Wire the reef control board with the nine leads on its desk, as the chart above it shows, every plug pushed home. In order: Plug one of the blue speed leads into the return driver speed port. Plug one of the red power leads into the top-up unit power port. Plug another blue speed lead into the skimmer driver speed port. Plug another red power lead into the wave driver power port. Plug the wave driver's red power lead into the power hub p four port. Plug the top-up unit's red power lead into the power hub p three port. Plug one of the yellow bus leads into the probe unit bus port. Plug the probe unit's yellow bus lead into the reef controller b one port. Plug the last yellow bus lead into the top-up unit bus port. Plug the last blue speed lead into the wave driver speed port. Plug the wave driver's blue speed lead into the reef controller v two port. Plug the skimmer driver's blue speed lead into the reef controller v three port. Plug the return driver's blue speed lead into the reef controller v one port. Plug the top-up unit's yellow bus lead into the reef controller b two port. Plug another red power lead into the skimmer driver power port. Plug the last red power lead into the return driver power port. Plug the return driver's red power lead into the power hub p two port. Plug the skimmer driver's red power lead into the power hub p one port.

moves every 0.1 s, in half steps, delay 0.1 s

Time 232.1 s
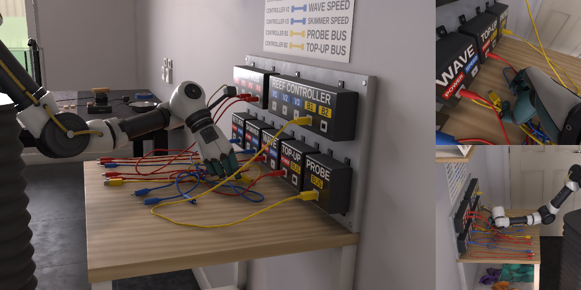C515 R513587502541590516525505403016t517525607i517569608m506544574r490540566l479539560e418557480

R522512513
R514514505
R506512501
R501510502
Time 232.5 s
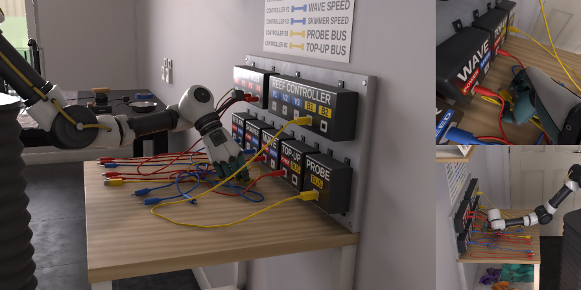C515 R518590505541590516525505403016t517525607i517569608m506544574r490540566l479539560e420554485

R498506501
hold
hold
Rt501501500
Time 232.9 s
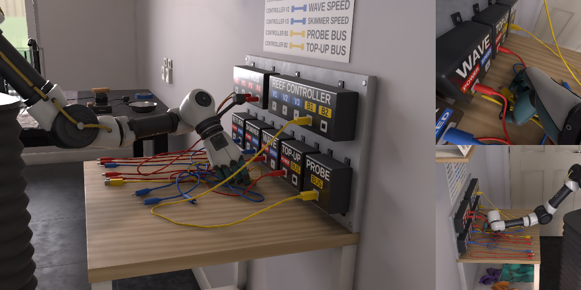C515 R518592506542590516525505403016t517525607i517569608m506544574r490540566l479539560e420554486

hold
hold
Rt501505500i501495500
hold
Rt500504500i500495500
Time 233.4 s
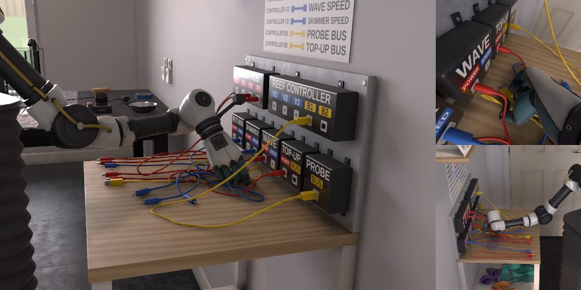C515 R518592506542590516525505403014t517527607i517567608m506544574r490540566l479539560e420554486

Ri500495500
Ri501495500
Rt500500499i500497499
Rt501508496i502491495m500500498r500501498l500501498
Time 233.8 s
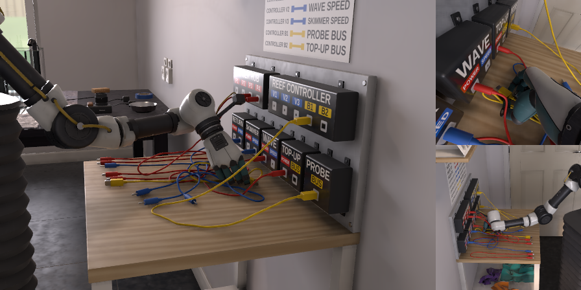C515 R518592506542590516525505403008t517530607i518561608m507544574r490540566l479539560e420554486

Rt502515493i503486492m500500497r500500497l501500497
R498496494i503487493m500500497r500500497l501500497
R498496484497498500500t502514494i501486493m500500497r500500497l501500497
R499498468496492501500t502513495i499488494m500500497r500500497
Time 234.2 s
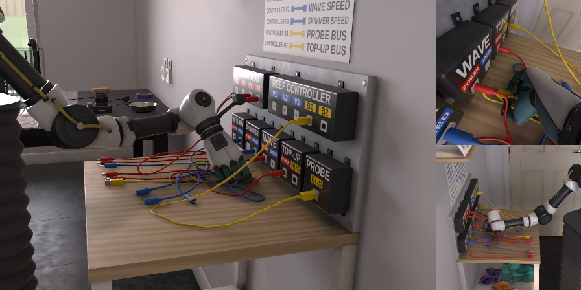C515 R519592505542590516525505403004t517532606i522558607m506544572r490540563l479539557e420554485

R501502457492486506500t502509496i495492496m500500497r500500497l500500498
R500506456493484508500t503510495m500500497r500500497l500500498
R499508461494486505500i497491495m500500497l500500498
R499508471496490501500m500500497r500501497l500501498
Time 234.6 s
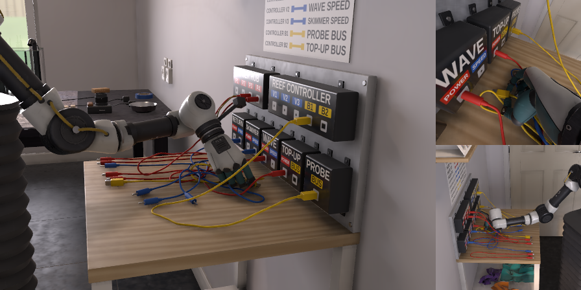C515 R519592498538591515532502405004t517533607i520559608m506545570r490540560l479539554e420555478

R498506484t501511495i502488494m500500497
R497496492m500500497l500501499
R494484495t501513494i502487493m500500497r499501499l500501499
R494470495500502497500t501510495i500489494m500500497
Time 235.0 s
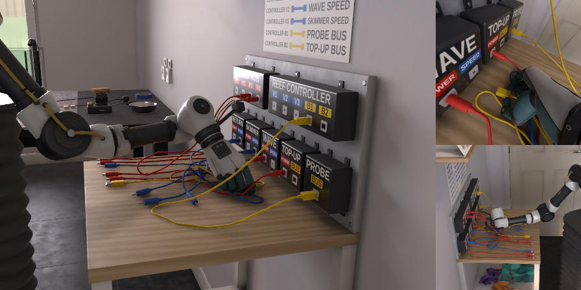C515 R519594494537592515537500407004t518533606i520559609m506545566r491541557l479540552e420556474

R492456496501504492500r500501499l500501499
R490446493503504488500r500501499
R489438491505504486500r500502499
R491448491505504489500
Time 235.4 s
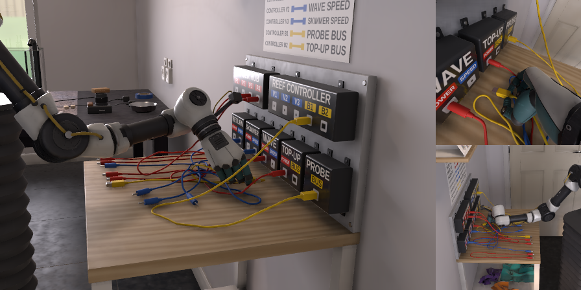C515 R518588493540590515535500406004t517533607i518559609m506545563r490542556l478542551e419557471

hold
R499490498
R498496501
hold
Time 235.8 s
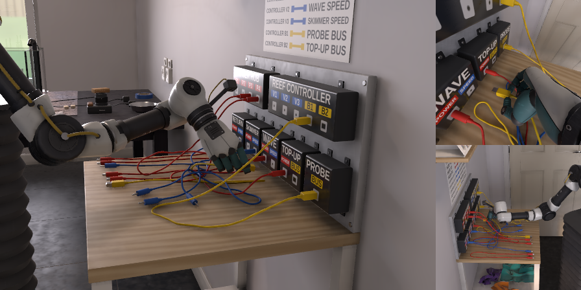C515 R517580492546588516533500406004t517533606i518559609m506545563r490543556l478542551e419557468

hold
hold
R503488480
R509480461499500498500
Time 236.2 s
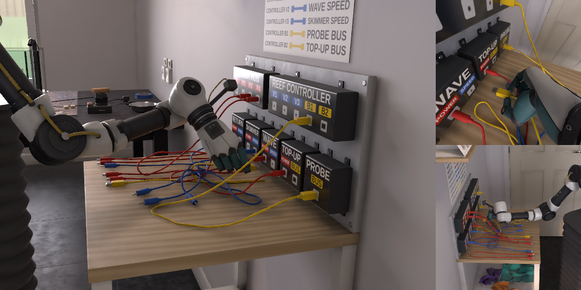C515 R517580492546588516533500406004t517533606i518559609m506545563r490543556l478542551e419557468

R515472439
R517466428499502498500
R521462420496502498500
R526468427
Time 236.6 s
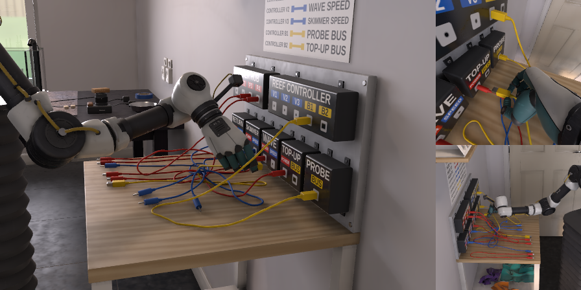C515 R520576481546587515533499405004t517533606i518559609m506545563r490543556l478542551e422554458

R535498450497500500500
R542528477497502500500
R540538498
R529530509t501512494i503487493
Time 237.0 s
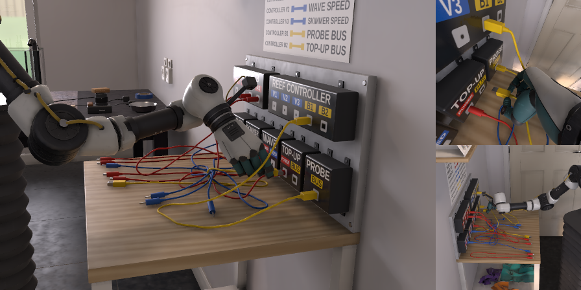C515 R528577470547587513531497405004t518533607i518559609m506545563r490543556l478542551e426550451

R513516508t501514493i503486492
Rt501510495i501489494
hold
hold
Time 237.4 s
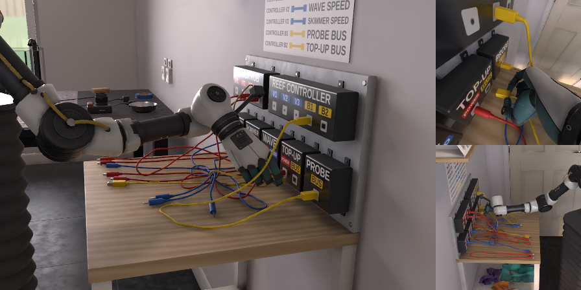C515 R532580471547587512531496405004t517533607i520559609m506545563r490543556l478542551e427550456

R506498501500506500500
R512498503500510500500
R514498505500508500500
R511496505
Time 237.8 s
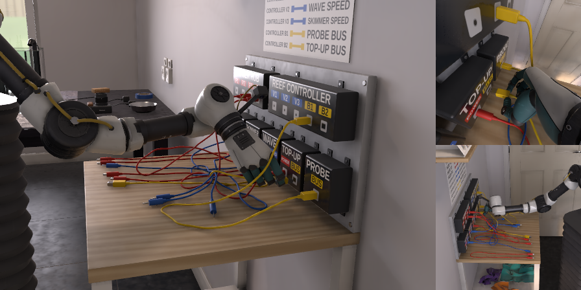C515 R533581471548587510527497404004t517533607i520559609m506545563r490543556l478542551e428549459

hold
R500494503
R498492501
R498490501
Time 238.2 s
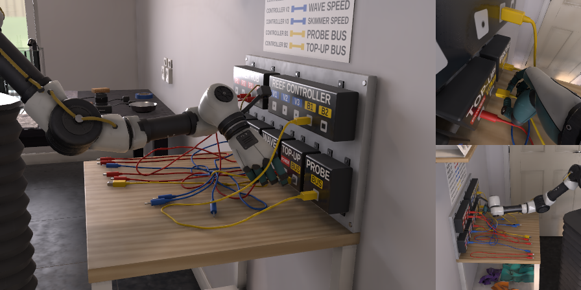C515 R535581472548587510527496404004t517533607i520559609m506545563r490543556l478542551e429548462

R498490501
hold
R498492504
R498492504
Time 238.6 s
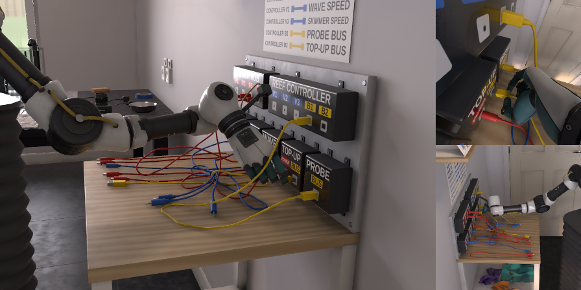C515 R535580472548587510527496404004t517533607i520559609m506545563r490543556l478542551e430548462

R500492503
R501496502t502512494i501487492
R501500502t502514493i501485491
R502502503t502516491i501484489
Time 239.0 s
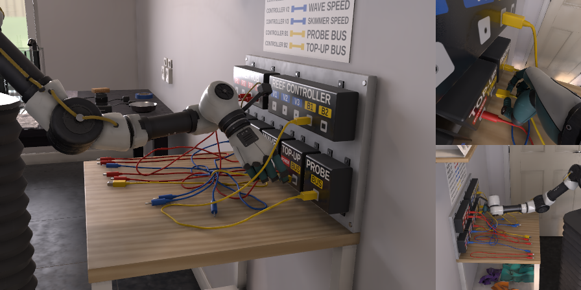C515 R535579472548587510526496404004t517533607i520559609m506545563r490543556l478542551e430548463

R504504502t502518490i501482488
R504506502t503520489i502480487
Rt503521488i503479486
Rt504521488
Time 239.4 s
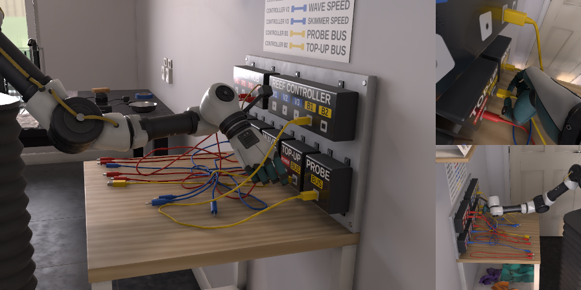C515 R535580472548587510527496404004t516533607i519559609m506545563r490543556l478542551e430548463

hold
hold
R504502502t505525483i505476481
R508502504t505526482i506475480
R512502506
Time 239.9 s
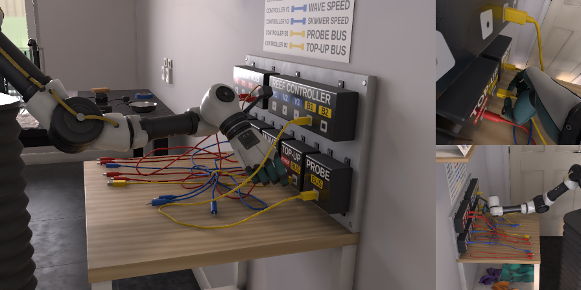C515 R536581472548587510527496404004t516533607i519559609m506545563r490543556l478542551e430548464

R515500507
R518498507
R520496507
hold
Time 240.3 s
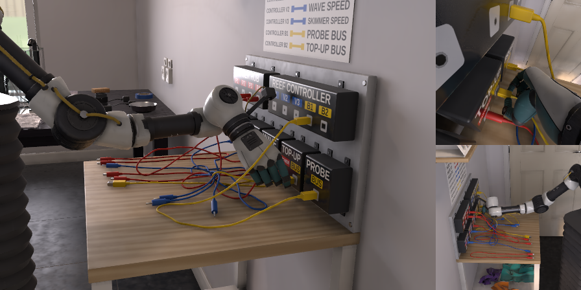C515 R537582473548587510526496404003t515534606i518559609m506545563r490543556l478542551e431547466

hold
R509494506
R508494504
R502496503
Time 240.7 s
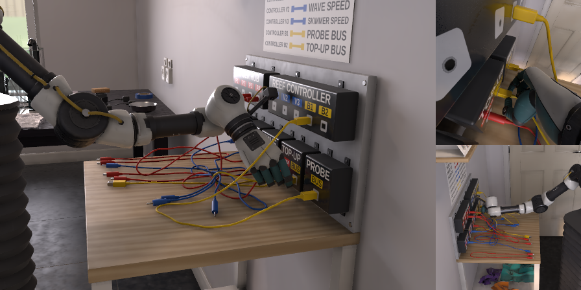C515 R538582473547588510526496404003t515534606i518559609m506545563r490543556l478542551e432546467

R496496501
R494498499
hold
hold
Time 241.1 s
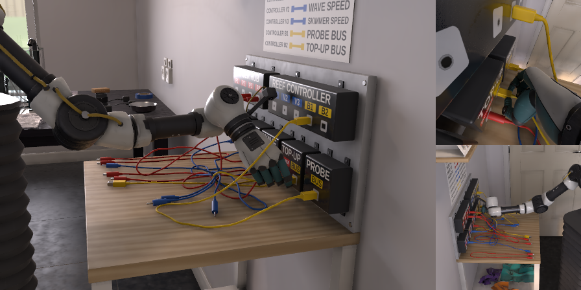C515 R538582473548587510527496404003t516534606i518559609m506545563r490543556l478542551e432547466

Rt504520488i505479486
Rt501507496i501492496
Rt500499500i500501500
Rt500496501i500503500
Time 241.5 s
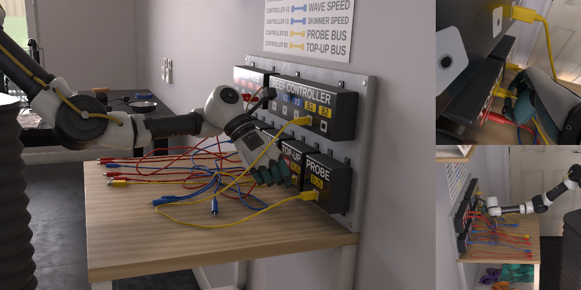C515 R538582473548587510527496404003t516534606i518559609m506545563r490543556l478542551e431547466

Rt500494501i500505500
Rt500492500i499507499m500499505r500498504l500498504
R498496501t501493500i499505499m500499506l500499503
Rt502494500i500502499m500500506r500498506l501498506
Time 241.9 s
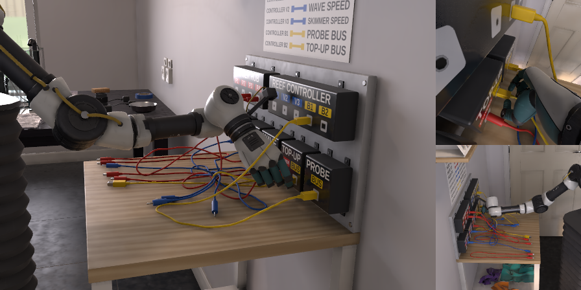C515 R538582472548587510527497404012t516528606i517566609m506544566r490542558l478540553e431547466

R495492504t502495500m500500506l501500503
R484476499m500499505r500500504l500500503
R469456495i500499500r500500502l500500502
R442444492500502500500t501497501r500500502
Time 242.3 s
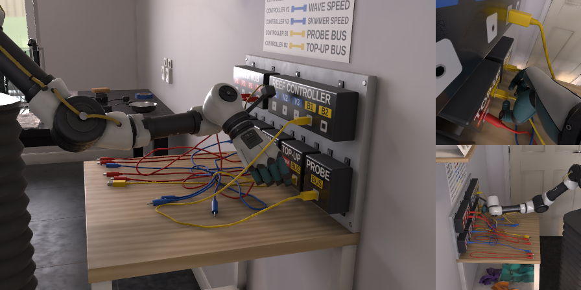C515 R536579472548587510527497404016t517524606i518567608m506544573r490541563l478540557e431547464

R421448493500504500500t500503500m500500501r500500502l500500501
R406472504500506500500t500505500l500500501
R398496520500508500500r500499501
R396512531501510502500
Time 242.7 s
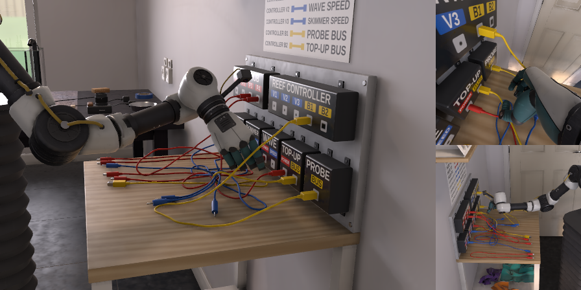C515 R521572472548587509524497403013t518527606i518566608m506543574r490541565l478540559e425551453

R398516533501512502500
R398516530504512502500
R400514526504512502500
R417508519504510502500
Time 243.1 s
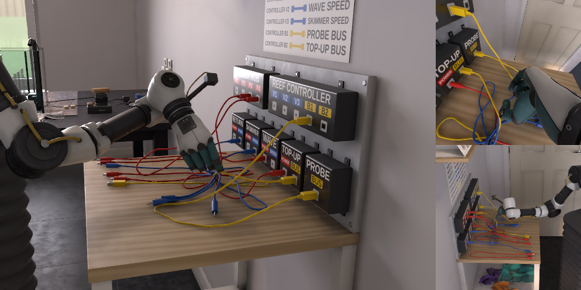C515 R503575478548587507518498402012t518528606i518566608m506543574r490540566l478540559e414559454

R439504512
R468502506501504502500
hold
hold
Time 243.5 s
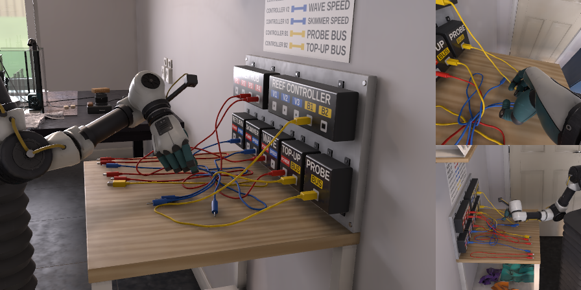C515 R490577480548588506513500401012t518528606i518566608m506543574r490540566l478540559e405563456

hold
hold
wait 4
R497492502
R497478502e499482498
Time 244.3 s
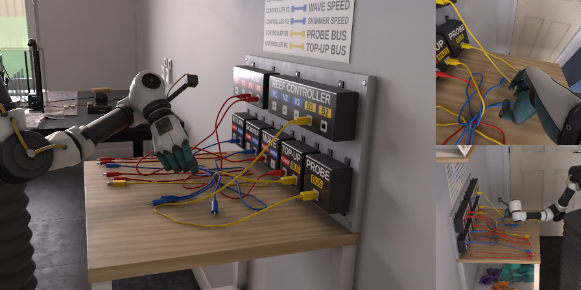C515 R490577480548588506512500401012t518528606i518566608m506543574r490540566l478540559e405563457

R500460503e499462498
R500448503500500497500e499448498
R497456500e496450498
R497468500e498462497
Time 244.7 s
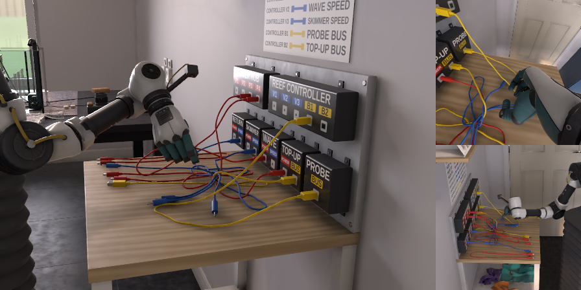C515 R490571481548588506512500401012t518528606i518566608m506543574r490540566l478540559e405557457

hold
R498496501498500501500
hold
R498494501500500500500
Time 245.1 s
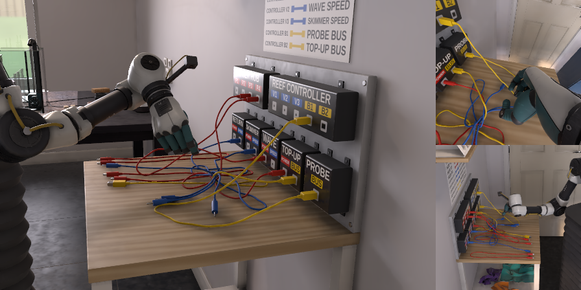C515 R490566481548587506512500401012t518528606i518566608m506543574r490540566l478540559e404552457

hold
hold
B499497500
B495490501
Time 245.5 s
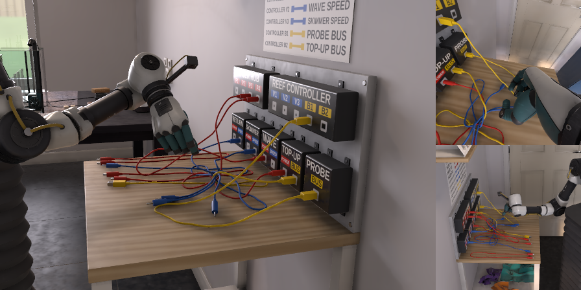C515 R490566481548588506512500401012t518528606i518566608m506543574r490540566l478540559e405553457

B490482502
B487478502
B487479501
B491485501
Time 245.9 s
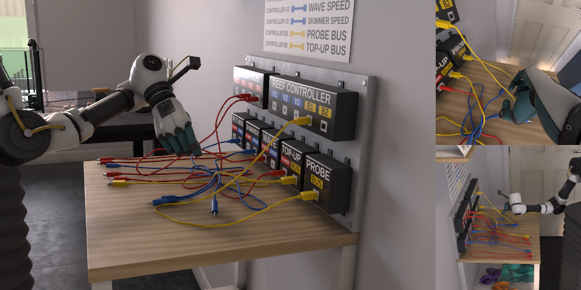C515 R492566475548588506513500401012t518528606i518566608m506543574r490540566l478540559e407552450

hold
hold
R498496514
hold
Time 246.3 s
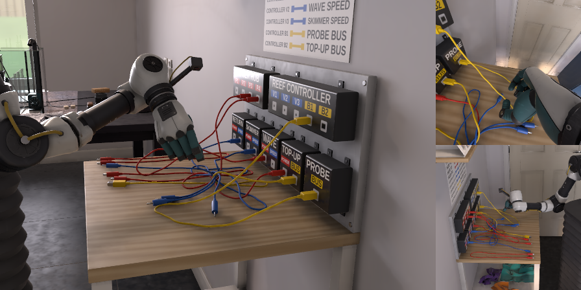C515 R493566470548587506513500401012t518528606i518566608m506543574r490540566l478540559e408553447

hold
hold
hold
hold
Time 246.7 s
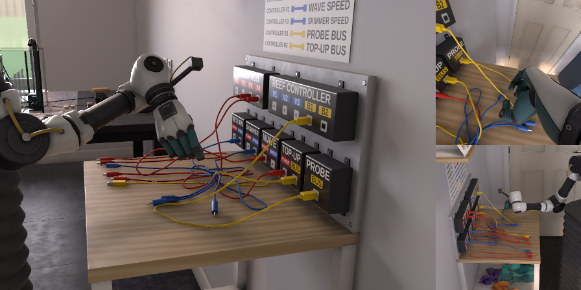C515 R493567471548588506513500401012t518528606i518566608m506543574r490540566l478540559e408552446

hold
hold
hold
Ri503492502
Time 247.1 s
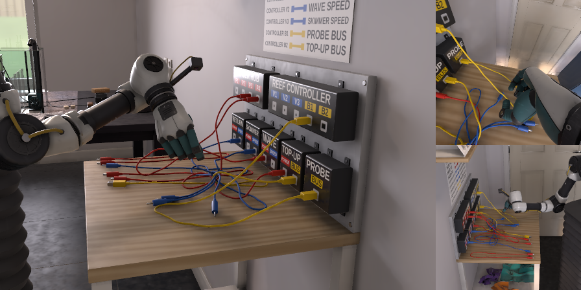C515 R493566471548588506513500401012t518528606i518566608m506543574r490540566l478540559e408553447

Ri503494503
Ri502497503
Ri501502504
Ri501503504
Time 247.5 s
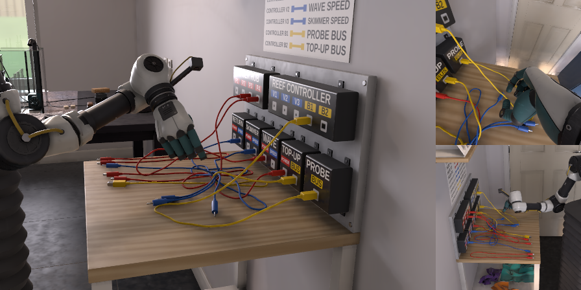C515 R493566470548588506513500401009t518528606i521561612m506543574r490540566l478540559e408553447

Ri500503504
Ri500504504
Ri500504504
Ri500505503
Ri500505503
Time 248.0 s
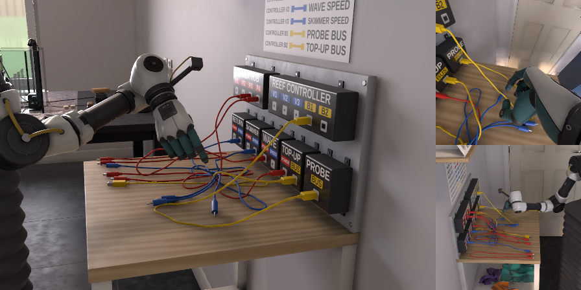C515 R493566470548588506513500401012t518528606i521567618m506543574r490540566l478540559e408553447

Ri500505503
Ri500504503
Ri500504502
R494504502500492500500i500505502
R484516505503478500500i500505502
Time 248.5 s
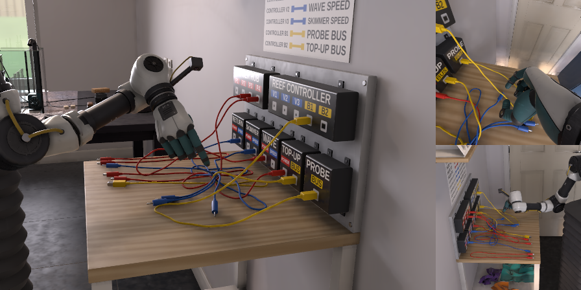C515 R493566470548588506513500401016t518528606i521574623m506543574r490540566l478540559e408553447

R476526505507468502500i500504502
R473530507507464502500
R475530506507462502500
R476530508506462501500
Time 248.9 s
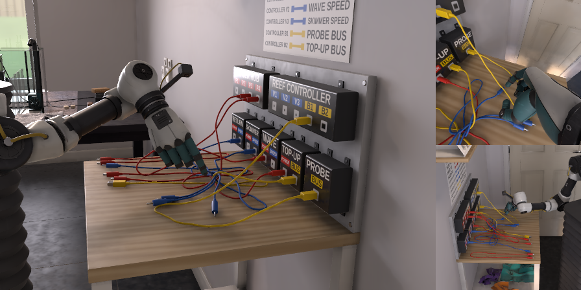C515 R490571472545588518531503405019t518528606i521580626m506543574r490540566l478540559e402553438

R476536508506462501500
R475546510507464502500
R480550507505472504500
R489546505503484500500
